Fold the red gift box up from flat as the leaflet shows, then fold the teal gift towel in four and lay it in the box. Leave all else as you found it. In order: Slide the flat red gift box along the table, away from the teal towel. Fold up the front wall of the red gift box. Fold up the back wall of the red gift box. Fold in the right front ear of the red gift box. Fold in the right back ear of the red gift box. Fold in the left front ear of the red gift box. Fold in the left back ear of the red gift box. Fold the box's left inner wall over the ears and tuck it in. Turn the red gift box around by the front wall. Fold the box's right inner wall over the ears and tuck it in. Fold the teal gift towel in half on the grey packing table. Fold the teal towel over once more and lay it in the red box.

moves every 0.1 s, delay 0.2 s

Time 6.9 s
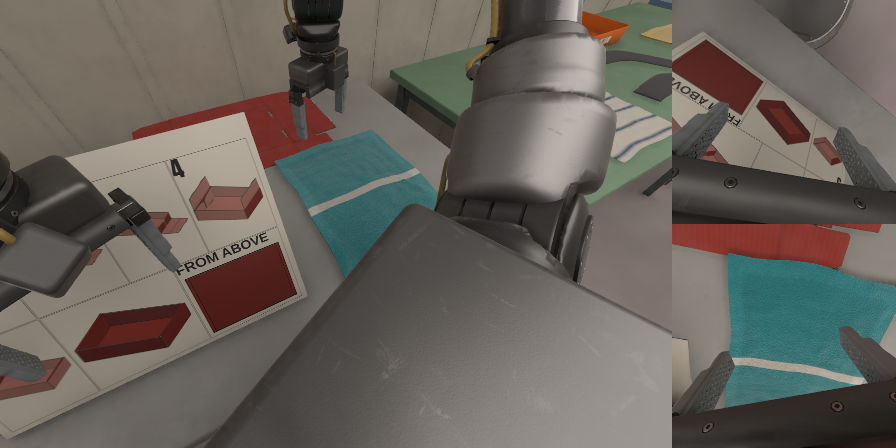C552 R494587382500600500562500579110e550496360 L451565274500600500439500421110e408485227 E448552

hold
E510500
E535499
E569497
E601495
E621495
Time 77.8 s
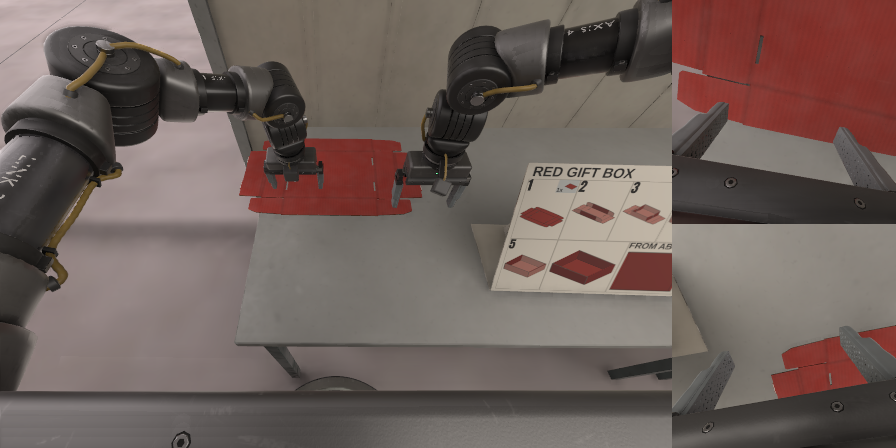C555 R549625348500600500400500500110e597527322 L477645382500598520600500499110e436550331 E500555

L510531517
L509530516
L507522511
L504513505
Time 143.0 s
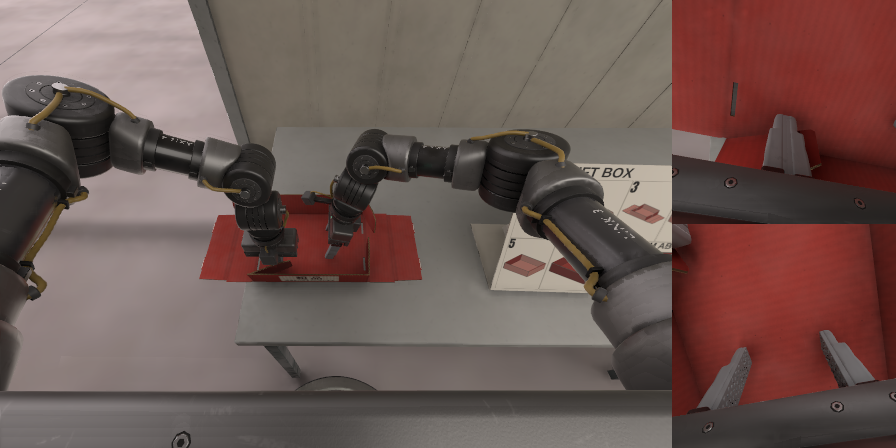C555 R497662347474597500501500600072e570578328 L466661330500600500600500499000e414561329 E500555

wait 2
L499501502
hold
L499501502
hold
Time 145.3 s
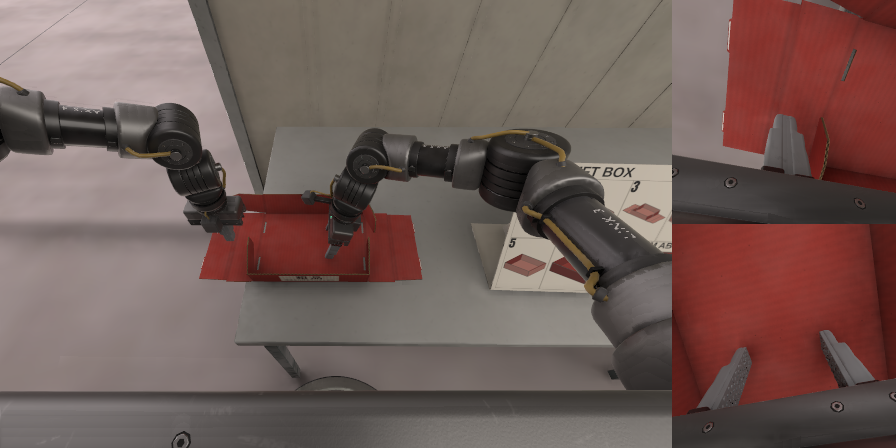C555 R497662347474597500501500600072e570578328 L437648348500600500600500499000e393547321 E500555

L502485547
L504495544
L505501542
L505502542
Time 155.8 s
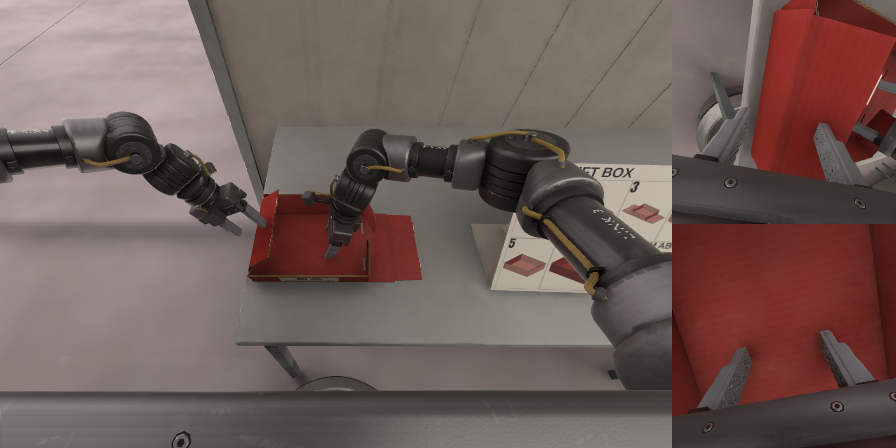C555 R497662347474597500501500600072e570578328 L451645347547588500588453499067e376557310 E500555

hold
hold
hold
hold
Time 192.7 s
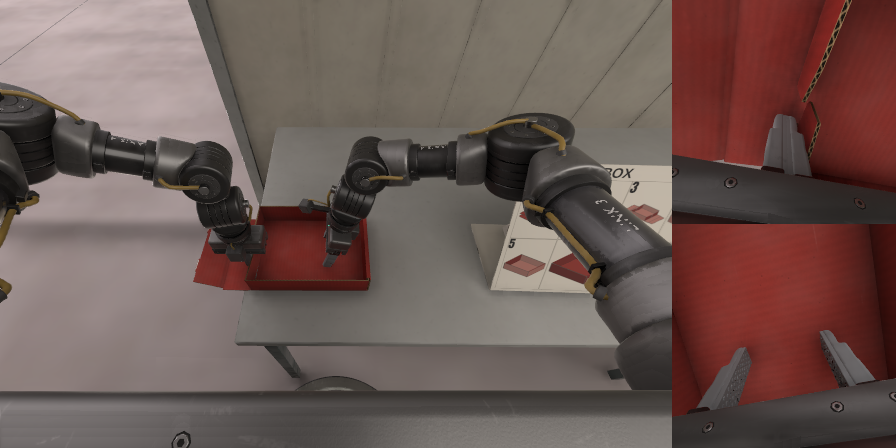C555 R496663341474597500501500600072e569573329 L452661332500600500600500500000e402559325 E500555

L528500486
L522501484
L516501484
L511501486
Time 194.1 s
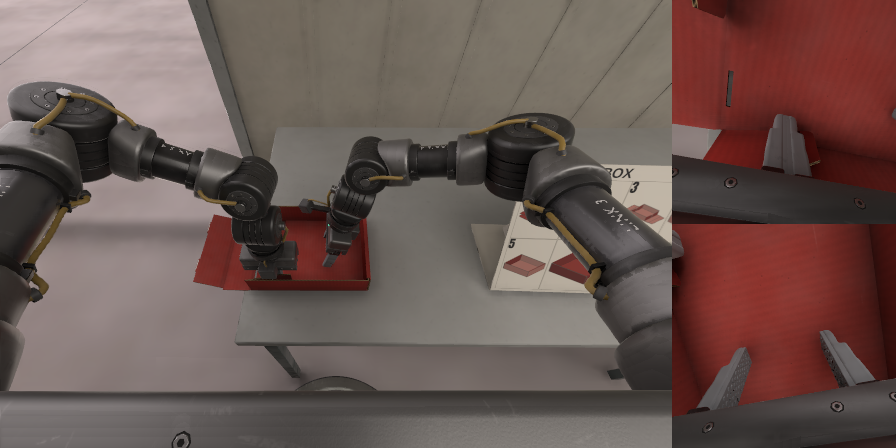C555 R496663341474597500501500600072e569573329 L466661323500600500600500500000e413562328 E500555

L468500521e474491493
L463500515
L462501506
L462501498
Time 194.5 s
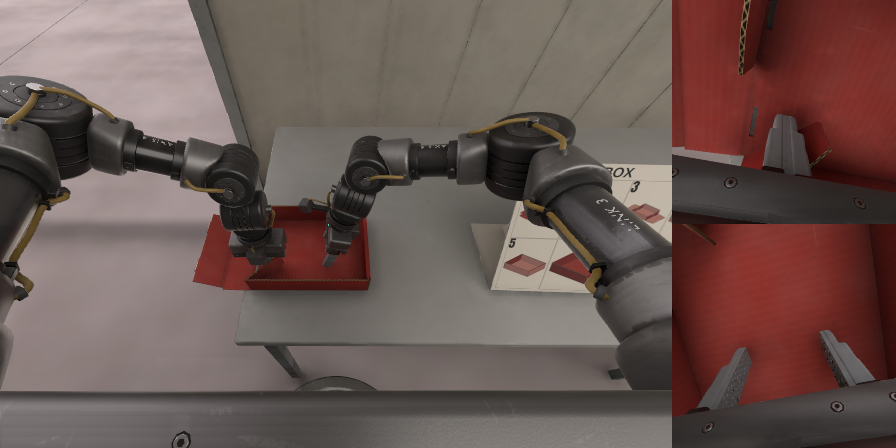C555 R496662341474597500501500600072e569573329 L458661331500600500600500500000e407559327 E500555

L465494498500500500511
L468482506
L469478514500500497524
L467485516500500492500
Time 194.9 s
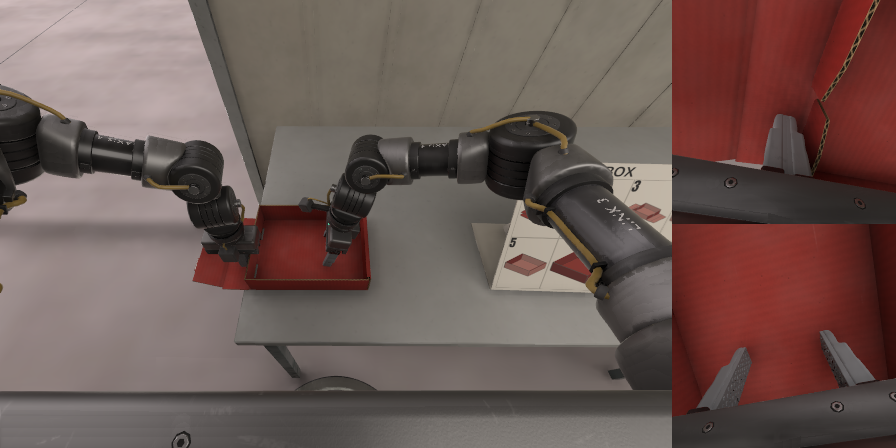C555 R496662341474597500501500600072e569573329 L442659332500600500600500500000e391555320 E500555

L464494515500500487515
L464499514500500484500
L464499515500500484513e460501465
L465498515500500484500
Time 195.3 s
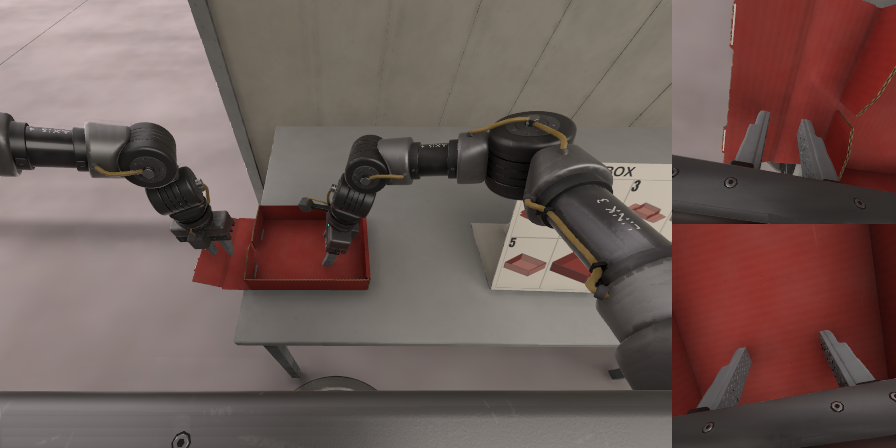C555 R496662341474596500501500600072e569573329 L430653337512599500599488500036e374553309 E500555

L466501513500500484508
L468509507500500484500
L469515503500500484508
L471517501500500484500
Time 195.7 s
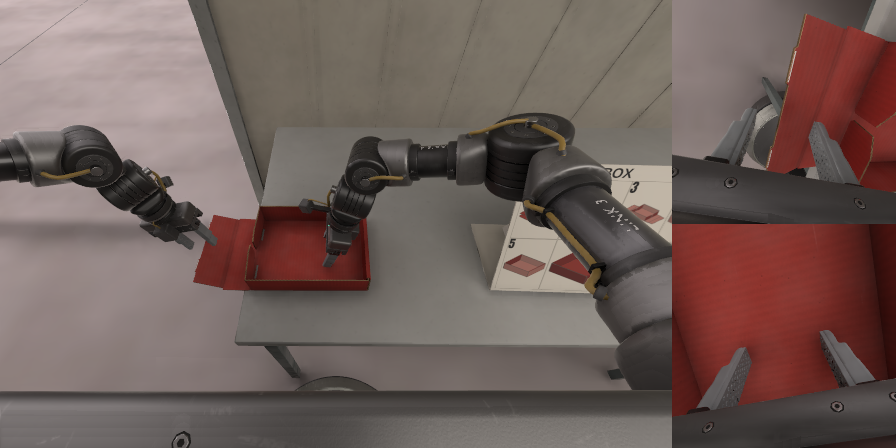C555 R496662341474596500501500600072e569573329 L417654342532595500595468499058e363556297 E500555

L477513501500500488500
L487507501500500493500
hold
hold
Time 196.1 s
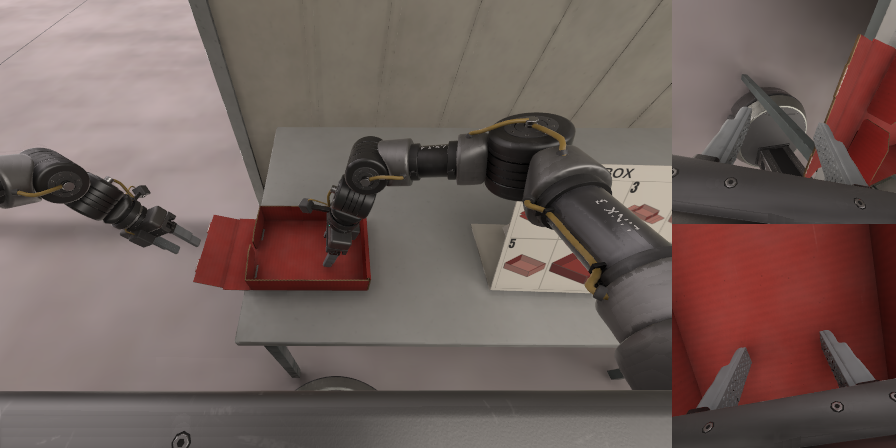C555 R496662341474597500501500600072e569573329 L407659342548588500588452499066e359560292 E500555

hold
hold
hold
L501501501
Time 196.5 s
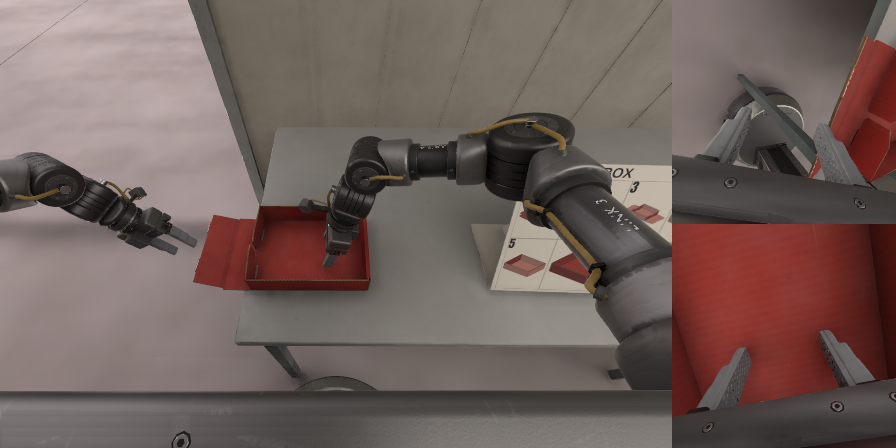C555 R496662341474597500501500600072e569573329 L406659342550587500587450499066e359561292 E500555

L502501501
hold
hold
hold
L502513502
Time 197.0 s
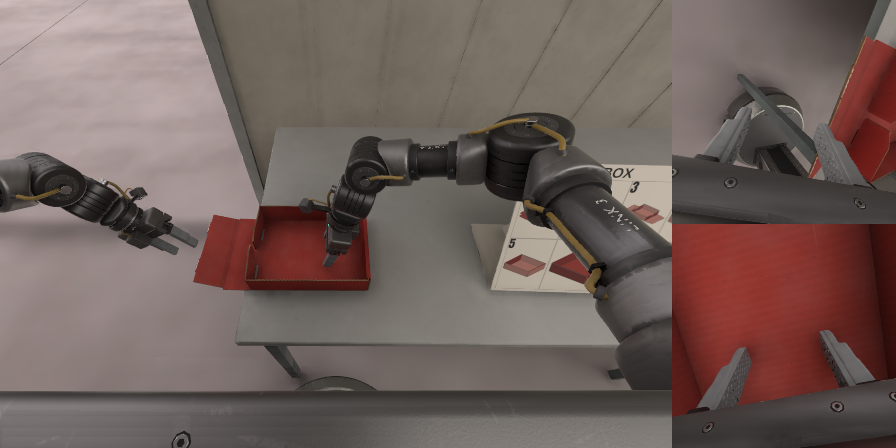C555 R496662341474597500501500600072e569573329 L407659342550587500587450499066e359561292 E500555

L505524502
L508528501
L509521501
L511511501
L512503501
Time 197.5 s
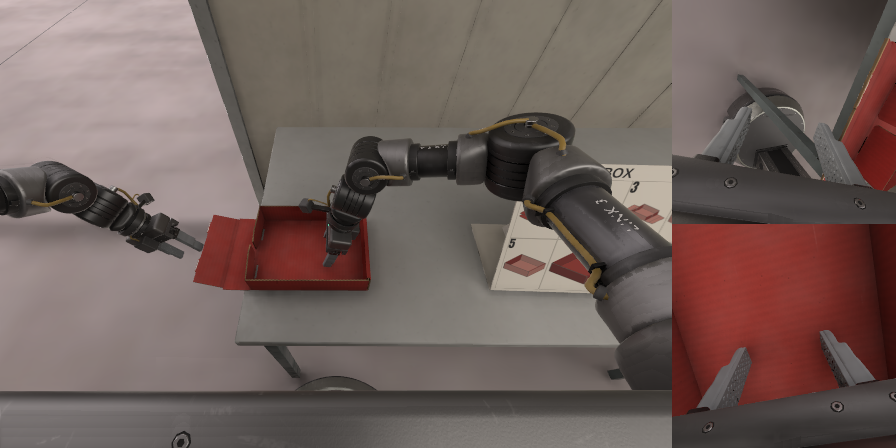C555 R496662341474597500501500600072e569573329 L409667342550586500586450499066e362566294 E500555

L510495501
L507490501
L506484501
L509479501
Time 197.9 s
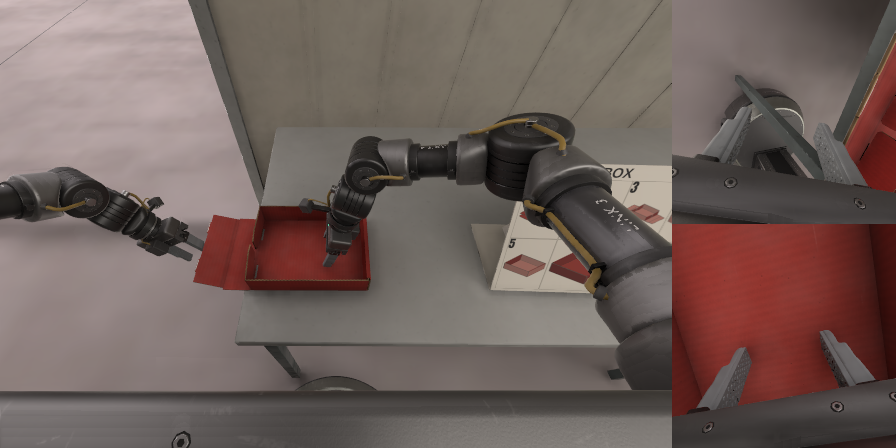C555 R496662341474597500501500600072e569573329 L413667342550587500587450499066e362566295 E500555

L513475501
L518473501e498484500
L521473501e500484503
L523475501
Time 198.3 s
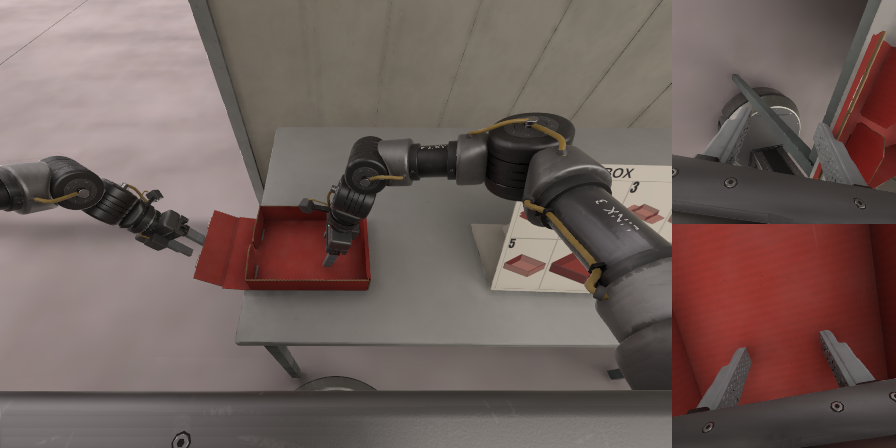C555 R496662341474597500501500600072e569573329 L417659342550587500587450499065e361561294 E500555

L517483501
L508493501
hold
hold
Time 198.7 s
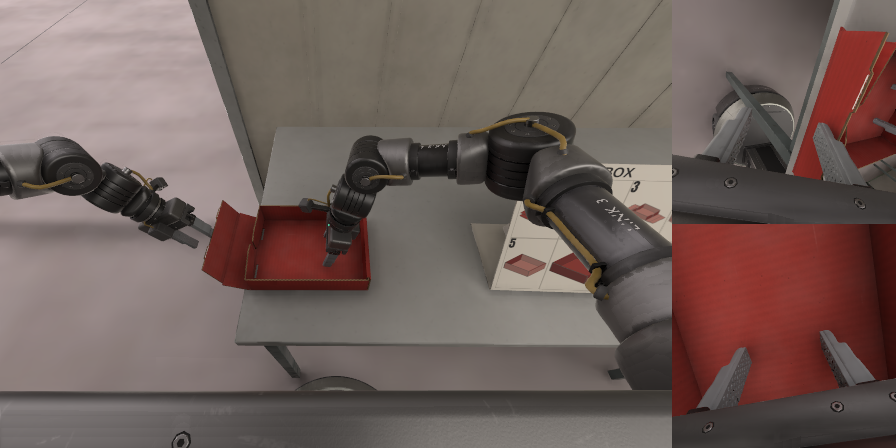C555 R496662341474597500501500600072e569573329 L423650342550587500587450499065e361557295 E500555

L511492501
L522484501
L532481501
L532485501
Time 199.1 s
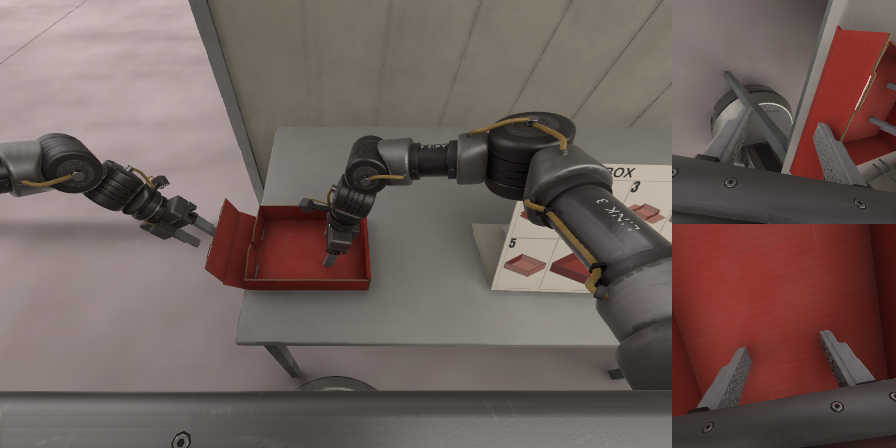C555 R496662341474597500501500600072e570573329 L426648341550587500587450499065e362557295 E500555

L523491501
hold
hold
hold
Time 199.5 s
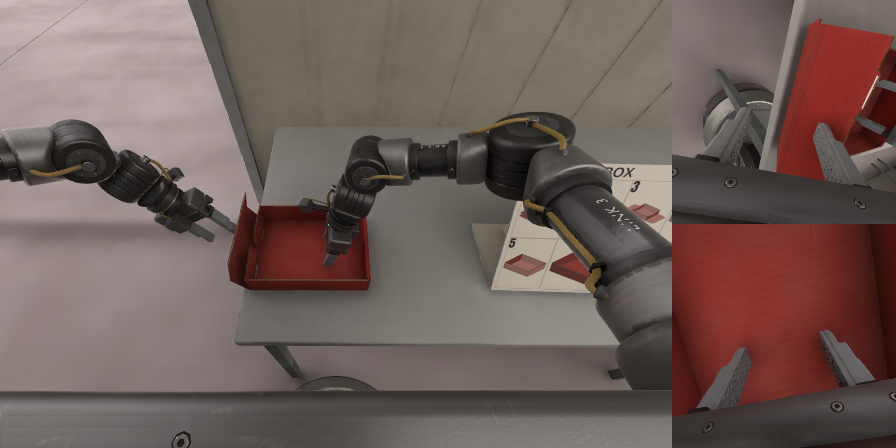C555 R496662341474597500501500600072e569573329 L436643341550587500587450499065e364555299 E500555

hold
hold
L514499502
L528498502
L535499502500500501500
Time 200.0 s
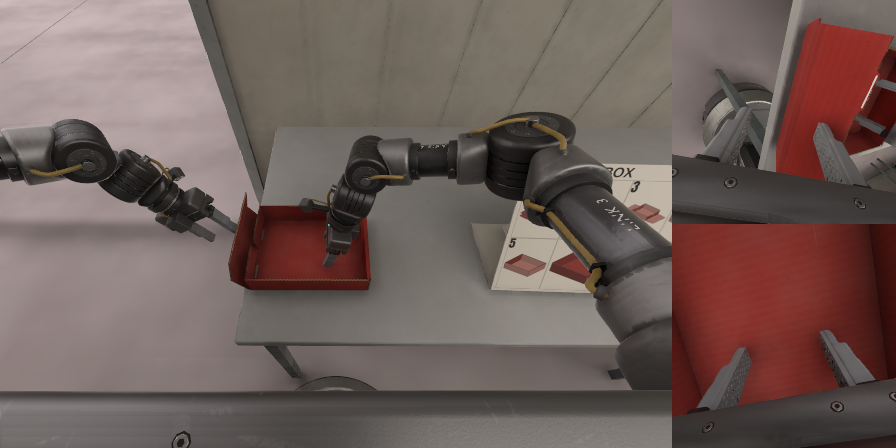C555 R496662341474597500501500600072e569573329 L436643341550587500587450499065e365555300 E500555

L531502501499500502500
L524506501500500503500e518499518
L519509501500500504500e518500517
L513512501500500505500
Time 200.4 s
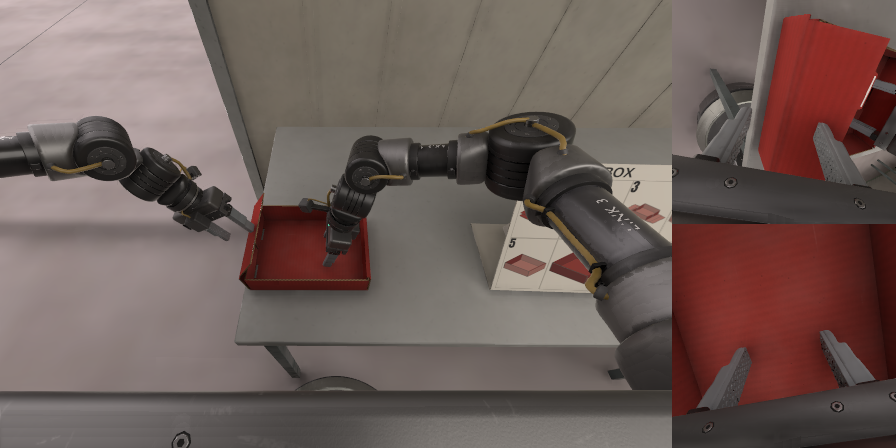C555 R496662341474597500501500600072e569573329 L448643342549587500587451499065e371556306 E500555

L511513501499500506500
L508513501500500507500
L506512501500500507500
L503509501500500505500
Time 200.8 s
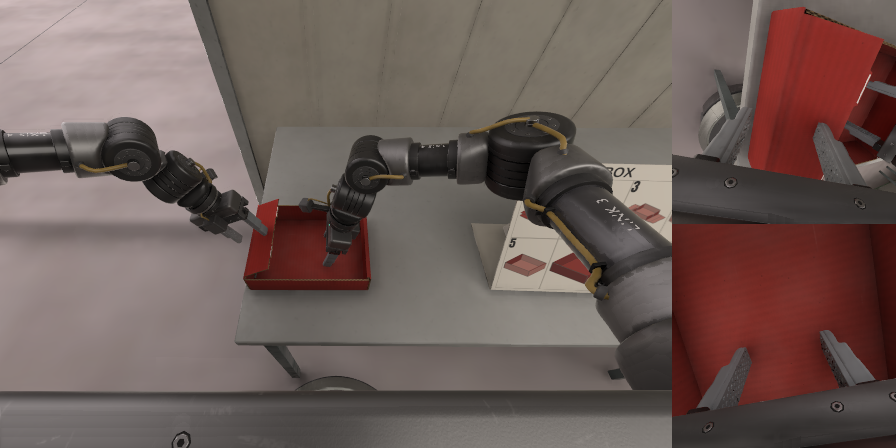C555 R496662341474597500501500600072e569573329 L453646342543591500590457500065e378556312 E500555

hold
hold
L499503501
hold
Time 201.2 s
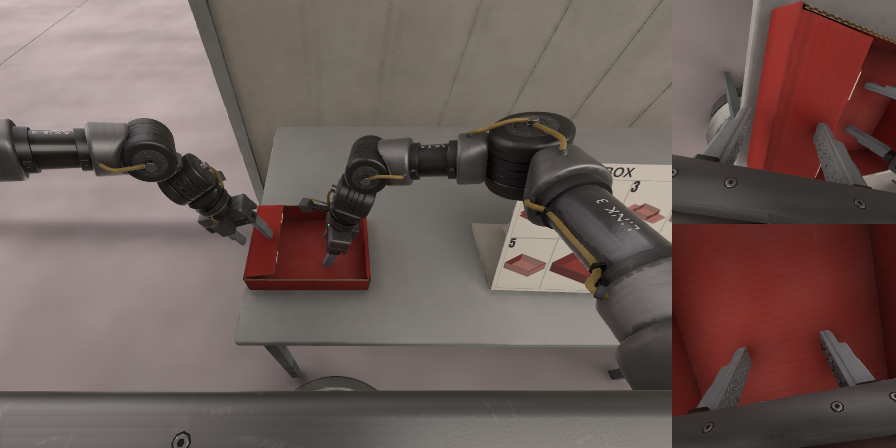C555 R496662341474597500501500600072e569573329 L454649342538593500593462499066e380557313 E500555

L501505501500500502490
L504507501500500505500
L506511501499500508487
L504513501499500510500
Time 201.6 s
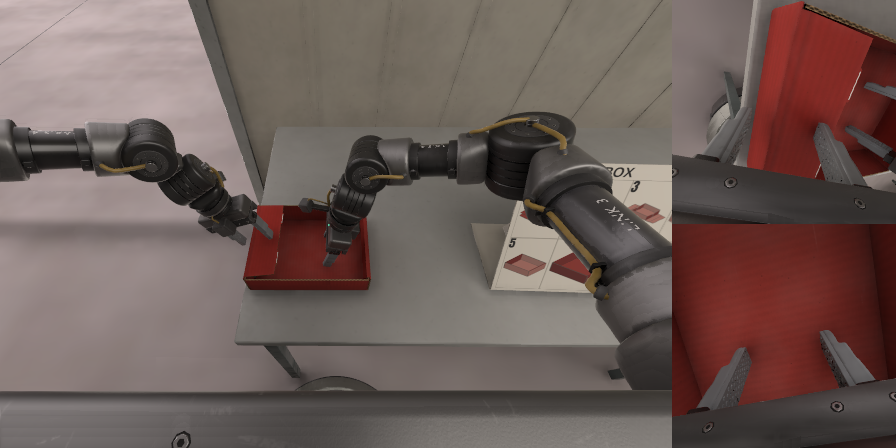C555 R496662341474597500501500600072e569573329 L454649342537593501593463499058e382557315 E500555

L502514501499500511495
L500514500500500513500
L499514500500500514495
L499515501500500514500
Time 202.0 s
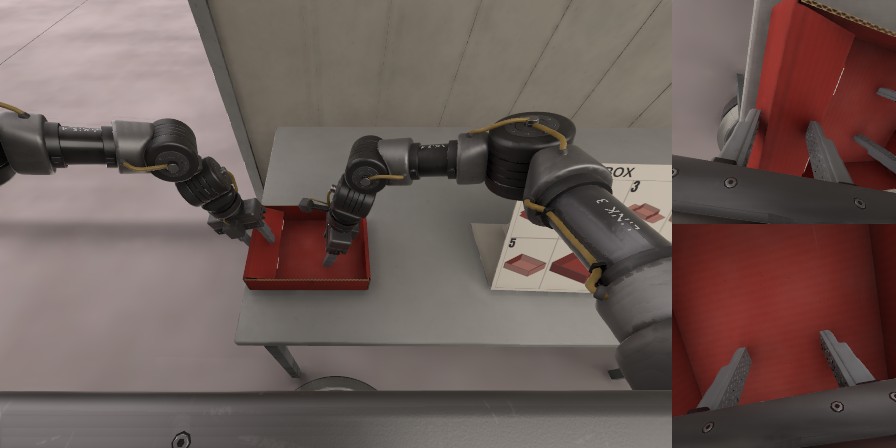C555 R496662341474597500501500600072e569573329 L456653342525597500597475500048e391557320 E500555

L499516501499500513496
L498517501499500512500
R500509500 L499516501500500509495
L498514501500500506500
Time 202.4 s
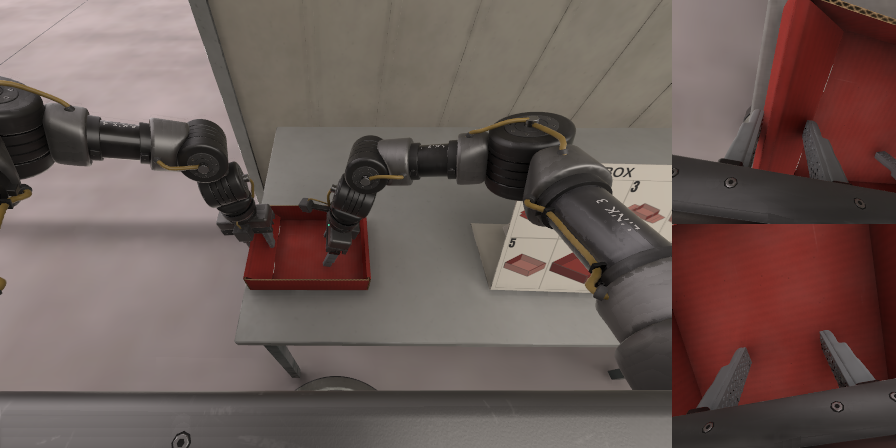C555 R496662342474597500501500600072e569573329 L455657342507600500600493500041e402557326 E500555

L499511500
L499509500
hold
L499504501
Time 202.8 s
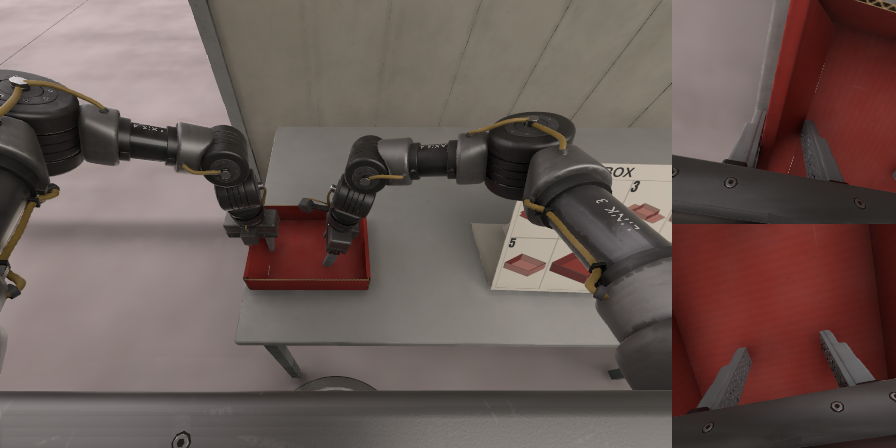C555 R496662341474597500501500600072e569573329 L455660342500600500600500500037e406558327 E500555

hold
L499502501500500500490
L498503501
L497503501500500500490
L497503501499500500490
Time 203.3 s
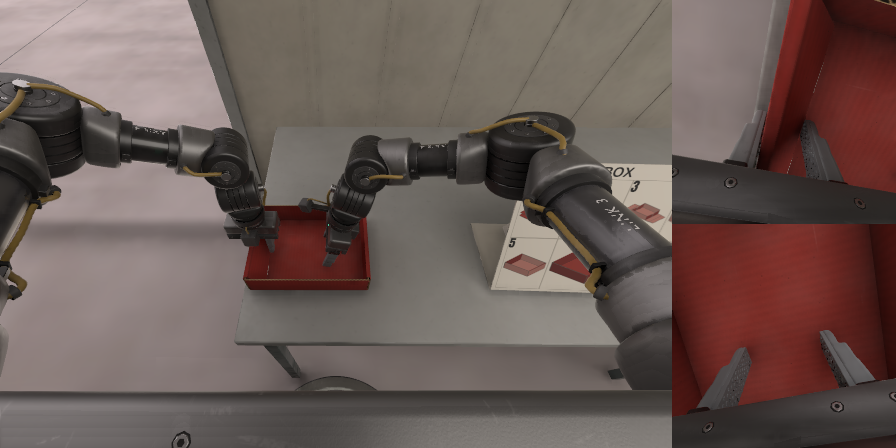C555 R496662341474597500501500600072e569573329 L455661342500600501600500500037e406558327 E500555

L497502501499500500490
L496502501499500500490
L495501501500500500490
L495500501500500501490
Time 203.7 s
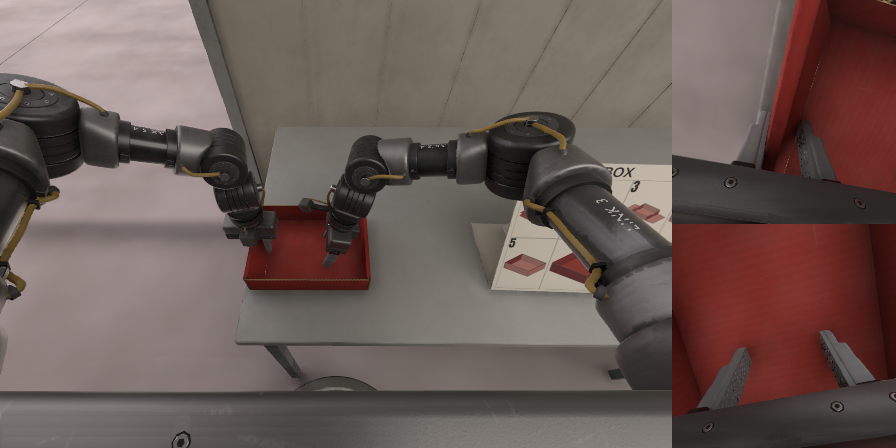C555 R496662341474597500501500600072e569573329 L454661342501600500600499500027e404558326 E500555

L494500501500500502490
L495500501499500503490
L495500501499500502490
L496501501500500502490
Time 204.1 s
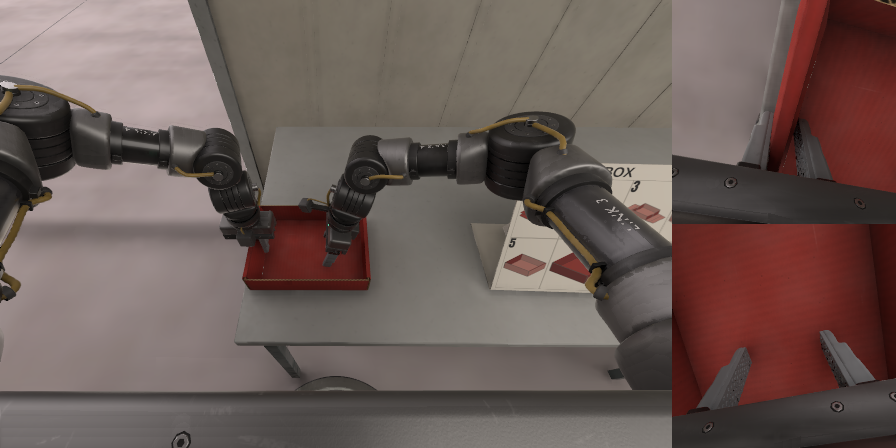C555 R496662341474597500501500600072e569573329 L453661341502600501600498500021e403558325 E500555

L497501501500500502491
L498501501500500502492
L498501501500500502492
L499501501500500501493
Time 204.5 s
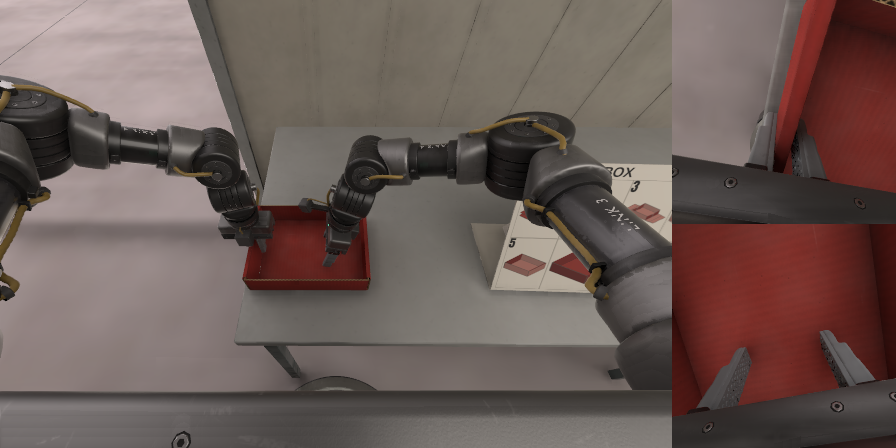C555 R496662341474597500501500600072e569573329 L452661342501600500600499500014e402558325 E500555

L500501501500500501495
L501501501499500501495
L501501501499500501495
hold
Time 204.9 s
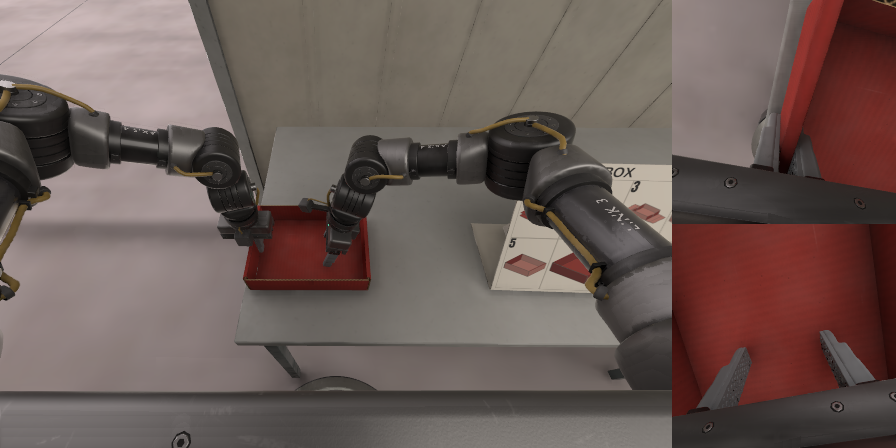C555 R496662341474597500501500600072e569573329 L451661342500600501600500500009e403558326 E500555

L501502501
L501504501
L501506501
L501508501
hold
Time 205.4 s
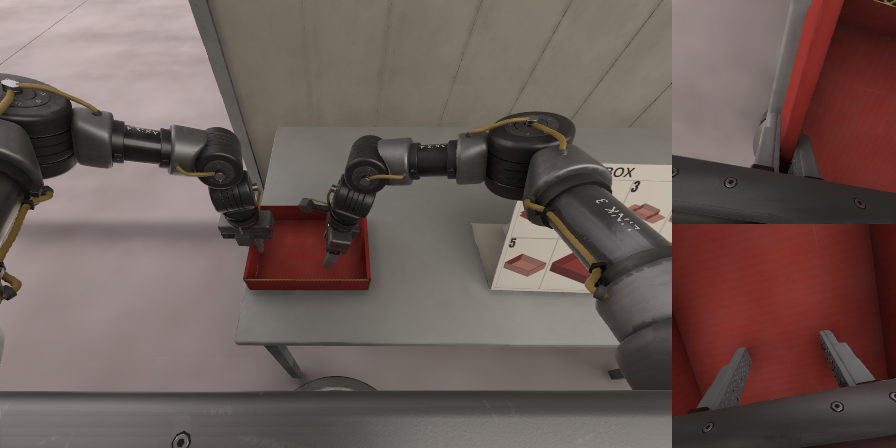C555 R496662342474597500501500600072e569573329 L451661342499600500600501500009e404558326 E500555

hold
L501508501500500499510
L501508501500500499504
hold
hold
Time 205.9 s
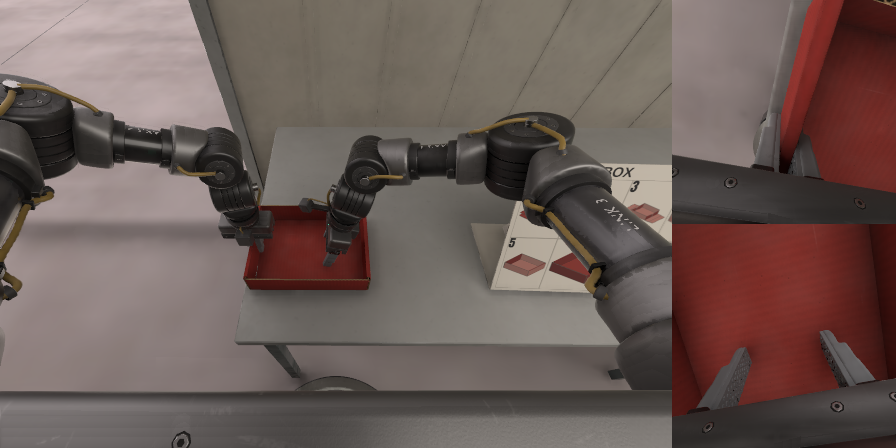C555 R496662342474597500501500600072e569573329 L451661342499600501600501500009e403559326 E500555

hold
hold
L500500501499500500511
L500499501
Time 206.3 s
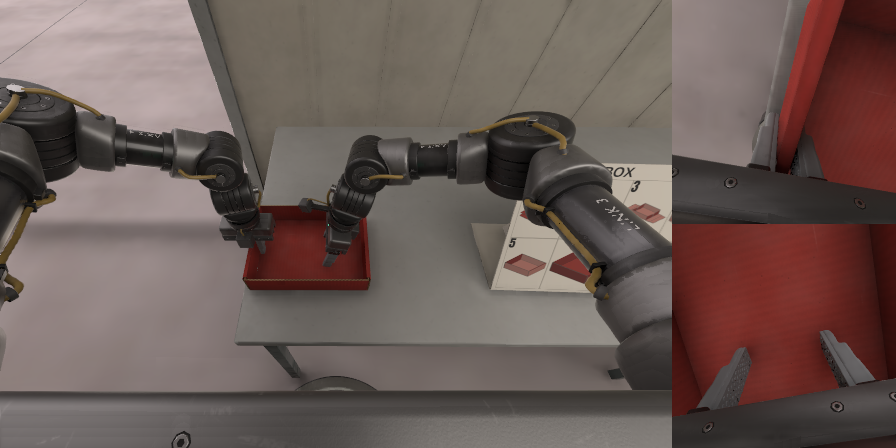C555 R496662341474597500501500600072e569573329 L452662342500600501600500500013e403559326 E500555

L500494501500500500517e501492501
L500481501
L500468501
L500457502
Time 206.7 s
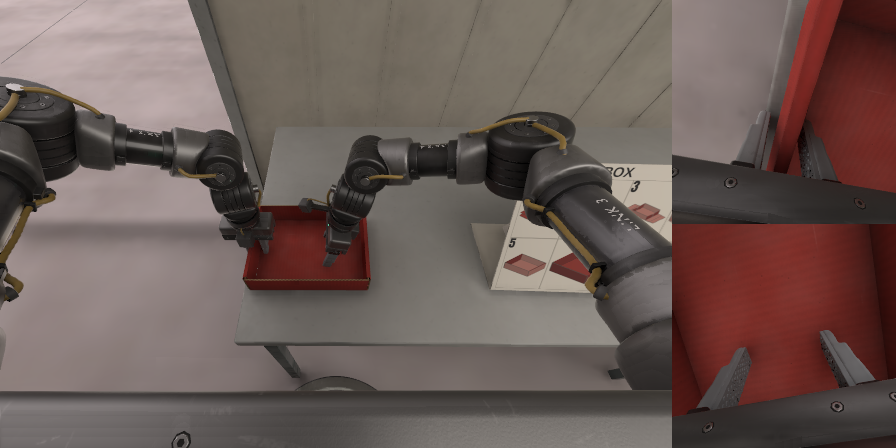C555 R496662341474597500501500600072e569573329 L452661341500600500600500500030e403557326 E500555

L497459501
L492473502
L487491501
L490501501
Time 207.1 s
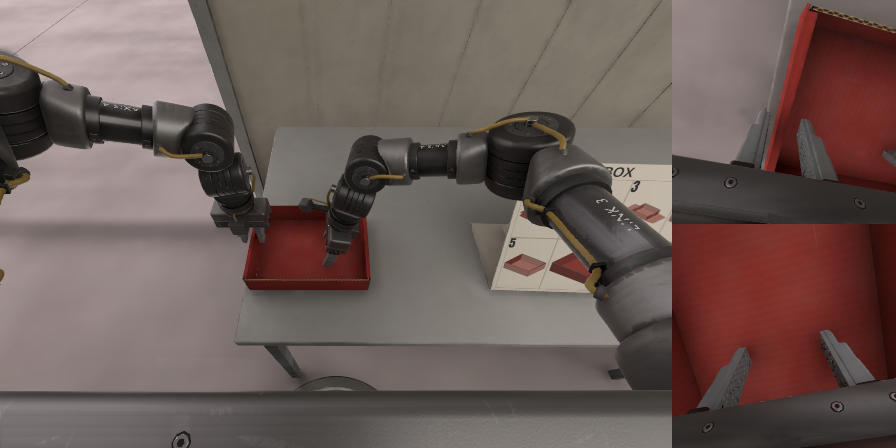C555 R496662341474597500501500600072e569573329 L451646342500600501600500500030e400546325 E500555

L495502501
hold
L500501501
hold
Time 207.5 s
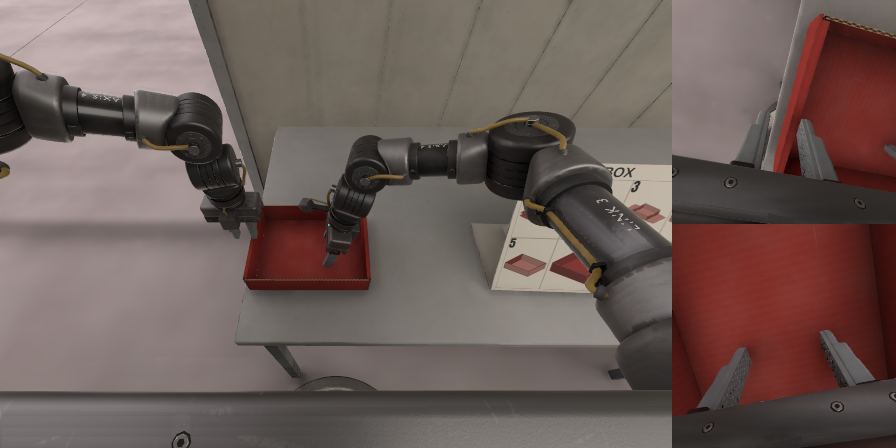C555 R496662341474597500501500600072e569573329 L448645342500600500600500500030e398546324 E500555

L500504501
L499508501
L499510501
L499509501
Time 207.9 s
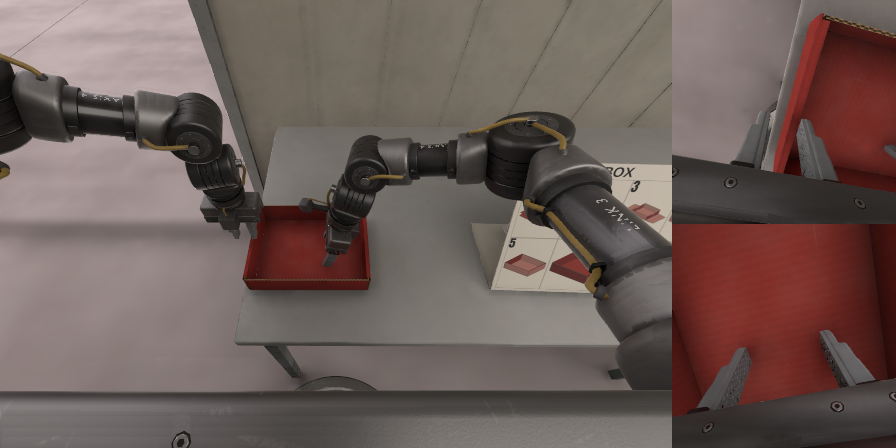C555 R496662341474597500501500600072e569573329 L448645342500600500600500500030e398547324 E500555

L499508502
L499509502
L499508502
hold
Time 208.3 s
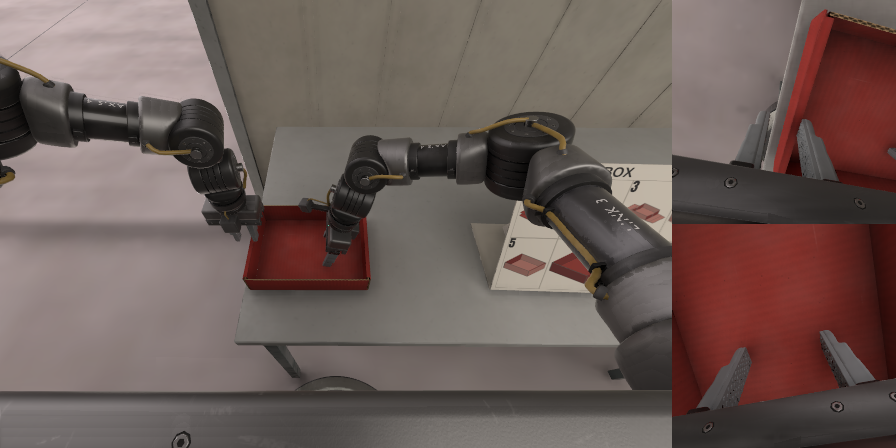C555 R496662342474597500501500600072e569573329 L448647342500600500600500500030e398548324 E500555

hold
hold
hold
R503488500 L498495502
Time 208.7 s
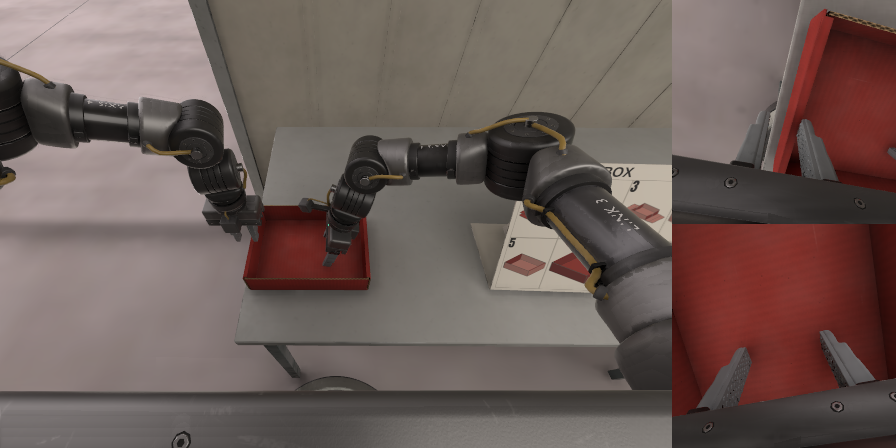C555 R496662342474597500501500600072e569573329 L448647342501600500600499499030e398549324 E500555

R508467501500499499509e510473504 L499483502500500501520e500484498
R515452502502493498500 L502473503e501477499
R521451500503486496514 L505469502500500501538e505475500
R526456499503481494500 L507470501
